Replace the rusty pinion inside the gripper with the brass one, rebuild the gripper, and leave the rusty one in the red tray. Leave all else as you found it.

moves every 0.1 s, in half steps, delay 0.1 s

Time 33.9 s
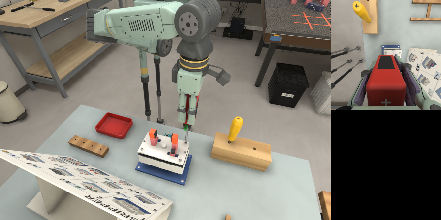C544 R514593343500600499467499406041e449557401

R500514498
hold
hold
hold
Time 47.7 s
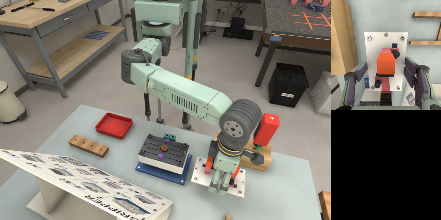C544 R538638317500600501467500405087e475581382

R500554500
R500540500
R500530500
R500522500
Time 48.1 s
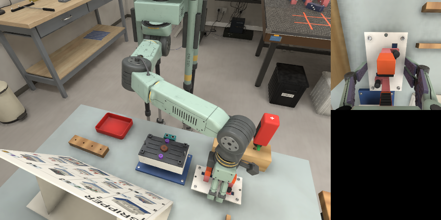C544 R539649317500600500467500405087e475586381

R500514502
R500508502
R500504500
hold
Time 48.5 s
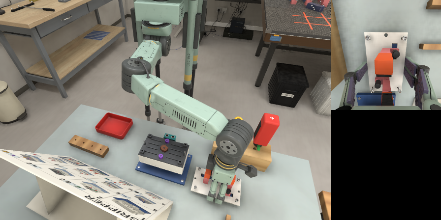C544 R539652317500600500467500405087e474588380

hold
hold
R500500500500500500511
hold
hold
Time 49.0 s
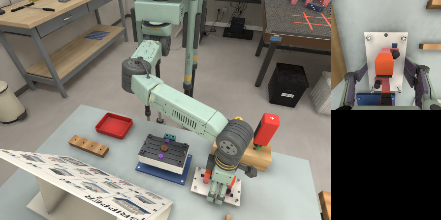C544 R539652317500600500467500405087e474588380

hold
hold
hold
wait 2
R500486500500500500508
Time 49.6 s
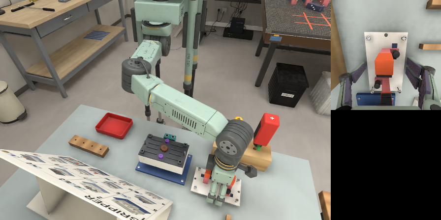C544 R539652317500600500467500405098e474588380

R500468500
R500440500
R498418502
R494412506500494500500
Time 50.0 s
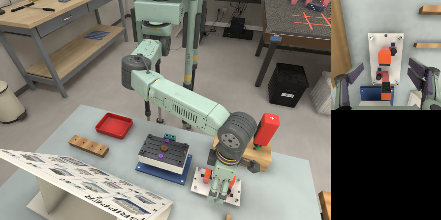C544 R539643317500600500467500405106e475585381

R485418507500486500460
R471436514500476500460
R461456519502470500460
R456468521502464500460
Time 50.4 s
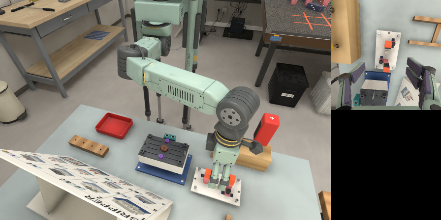C544 R535628319500600499479499402096e472577383

R456468523500462500460
R454470525500462500460
R452472525500462500462
R450480525502462500500
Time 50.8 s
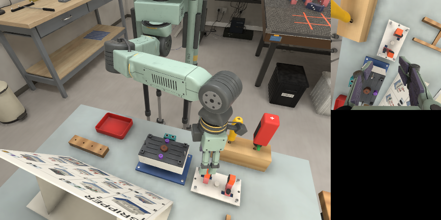C544 R525622324500600499506499400060e463574387

R450484525502462500500
R450486525502462502500
R448486525500462502500
R448490525500462500500
